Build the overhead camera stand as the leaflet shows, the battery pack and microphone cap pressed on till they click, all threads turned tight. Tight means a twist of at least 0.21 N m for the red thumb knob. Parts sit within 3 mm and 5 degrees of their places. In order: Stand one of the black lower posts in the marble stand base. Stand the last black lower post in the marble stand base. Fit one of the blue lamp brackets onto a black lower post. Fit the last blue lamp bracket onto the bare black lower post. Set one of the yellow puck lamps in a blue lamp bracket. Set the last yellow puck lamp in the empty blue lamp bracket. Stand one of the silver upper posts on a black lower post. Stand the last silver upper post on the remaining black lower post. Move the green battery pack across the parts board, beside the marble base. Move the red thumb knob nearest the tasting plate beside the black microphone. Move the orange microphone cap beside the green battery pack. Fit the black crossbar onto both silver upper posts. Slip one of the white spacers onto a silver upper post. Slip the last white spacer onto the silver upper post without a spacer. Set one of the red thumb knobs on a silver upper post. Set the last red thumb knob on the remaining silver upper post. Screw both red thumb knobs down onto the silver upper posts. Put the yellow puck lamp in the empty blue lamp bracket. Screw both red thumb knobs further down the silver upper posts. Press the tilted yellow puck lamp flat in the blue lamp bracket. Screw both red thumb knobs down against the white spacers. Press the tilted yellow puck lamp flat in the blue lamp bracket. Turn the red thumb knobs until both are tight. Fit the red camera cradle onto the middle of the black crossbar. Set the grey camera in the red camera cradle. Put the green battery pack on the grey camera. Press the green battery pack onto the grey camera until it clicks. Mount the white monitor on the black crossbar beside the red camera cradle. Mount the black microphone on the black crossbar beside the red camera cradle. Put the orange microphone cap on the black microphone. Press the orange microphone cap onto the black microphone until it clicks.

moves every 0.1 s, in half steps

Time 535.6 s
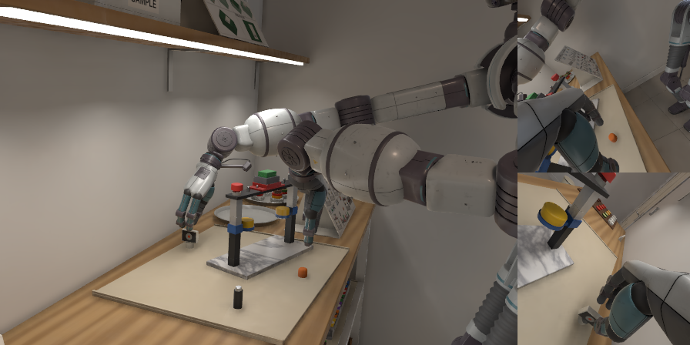C511 R454606590476597508464499407026t521535654i534581655m509581655e577527645 L532589531498600500476500403046t522487653i522397655m509446592e603539430

R500534500500494500500
R500536500t500505500i500498500m500498500
R500530500t500508500i500495500m500494500
R500522502i500495500
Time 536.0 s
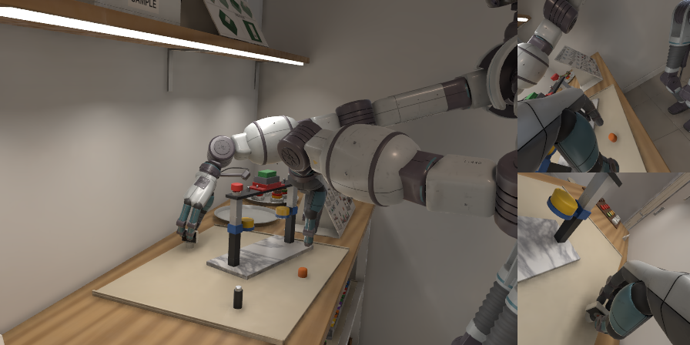C511 R454613591476597507466499406017t521541654i534578655m509578655e577530639 L532589531499600500476500403046t522487653i522397655m509446592e603539430

R502512498t500507500i500495500m500494500
Rt500506500i500495500m500494500
Rt500506500i500495500m500494500
Rt500503499i500499500m500499499
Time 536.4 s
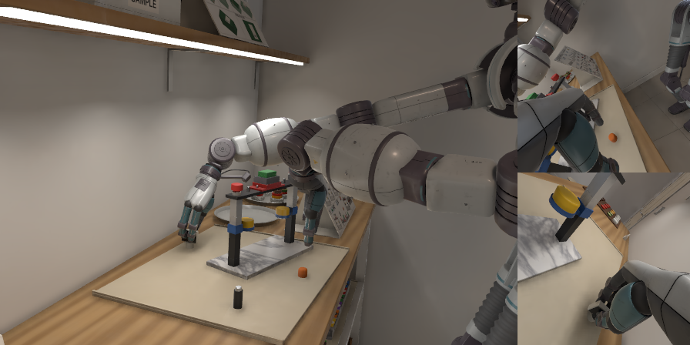C511 R454614591476597508466499406009t521544655i534574655m510573656e577531638 L532589531498600500476500403046t522487653i522397655m509446592e603539430

Rt501507497i500498499m499498498
R500502500t501511496i499497498m499496497
Rt501511496i499495498m499495498
R500498500
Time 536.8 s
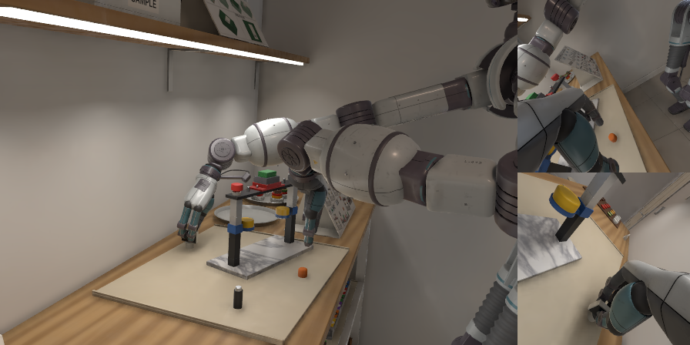C511 R454614591476597508466499406008t521546653i534574654m509573655e577531638 L532589531499600500476500403046t522487653i522397655m509446592e603539430

R500486500
R498472500t501510497
R498464500e495476526
R500466500
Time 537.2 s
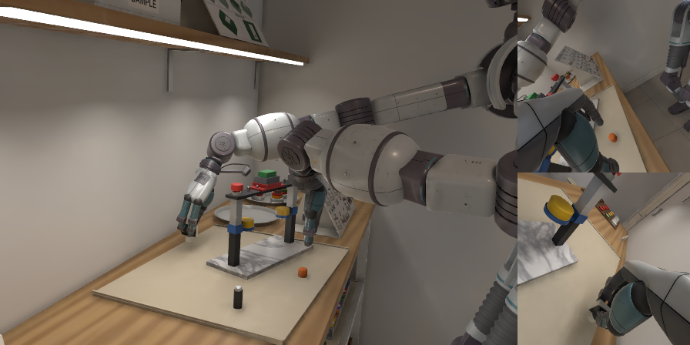C511 R454608590476597508466499406007t521546653i534574654m509573655e577528641 L532589531499600500476500403046t522487653i522397655m509446592e603539430

R502478502
R502492500
hold
hold
